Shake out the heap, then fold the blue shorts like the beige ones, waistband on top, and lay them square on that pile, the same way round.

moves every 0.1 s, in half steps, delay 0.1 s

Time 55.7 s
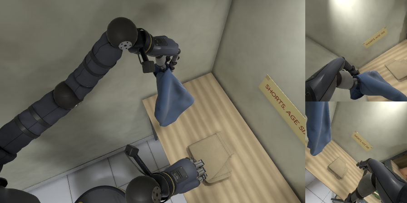C562 R507667273500600500587500550096t515488623i521606624m504606625r487607622l472604602e497650186 L503640350503600502409504458000t514462625i522449626m506448627r487453622l473451609e420646333

hold
hold
hold
hold
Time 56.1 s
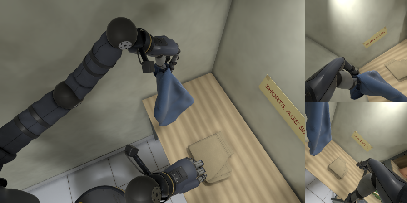C562 R507667273500600500587500550096t515488623i521606624m504606625r487607622l472604602e497650186 L503640350503600502409504458000t514462625i522449626m506448627r487453622l473451609e420646333

hold
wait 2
L500498500
hold
hold
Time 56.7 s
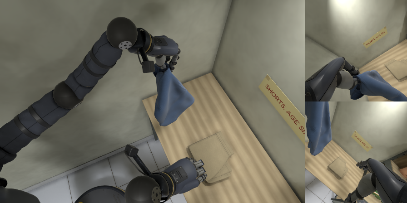C562 R507667273500600500587500550096t515488623i521606624m504606625r487607622l472604602e497650186 L503640351503600502409504458000t514462625i522449626m506448627r487453622l473451609e420646333

hold
hold
hold
hold
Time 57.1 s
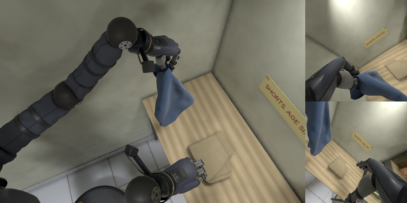C562 R507667273500600500587500550096t515488623i521606624m504606625r487607622l472604602e497650186 L503640351503600502409504458000t514462625i522449626m506448627r487453622l473451609e420646333

hold
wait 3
R490510502499500506500t500505501i500496501m500495500r500495500l500497502
R480522506500500515500t500512501i500488501m500488500r500488500l500491505
R467536511499500526500i500488501m500488500r500488500
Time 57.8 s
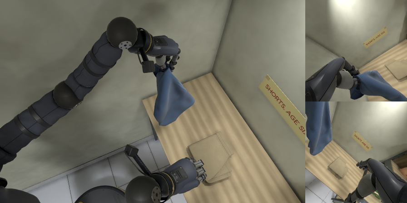C562 R506668273498600500587502550096t515489623i521605625m504606625r487606622l472604602e497650186 L503640350503600502409504458000t514462625i522449626m506448627r487453622l473451609e420646333

R458544512498500534500t500513500i500488500m500488500r500488500l501491504
R452546514497500536500t500512500i500489500m500488500r500488500l501491503
R451544511497502536500t500513500i500489500m500488500r500488500l501491502
R449540510497502536500t500507500i500496500m500495500r500495500l500492501
